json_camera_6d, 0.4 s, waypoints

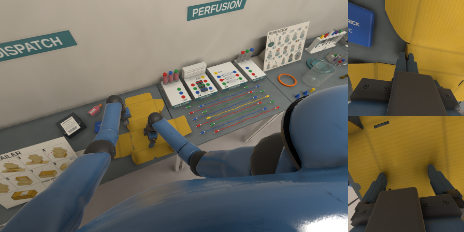R -154 141 931, -26 56 79, -26 -83 50, 94. L -308 37 955, -1 49 87, 94 -29 17, 6. Base. Camera 1668, 0 -52 -86
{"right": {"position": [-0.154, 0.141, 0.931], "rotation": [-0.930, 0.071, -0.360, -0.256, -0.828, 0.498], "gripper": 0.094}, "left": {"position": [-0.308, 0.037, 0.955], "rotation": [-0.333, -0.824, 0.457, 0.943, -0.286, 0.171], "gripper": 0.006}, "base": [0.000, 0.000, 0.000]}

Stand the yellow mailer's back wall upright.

{"right": {"position": [-0.153, 0.146, 0.937], "rotation": [-0.931, 0.069, -0.357, -0.253, -0.829, 0.498], "gripper": 0.094}, "left": {"position": [-0.302, 0.044, 0.937], "rotation": [-0.316, -0.932, 0.178, 0.943, -0.287, 0.171], "gripper": 0.000}, "base": [0.000, 0.000, 0.000]}
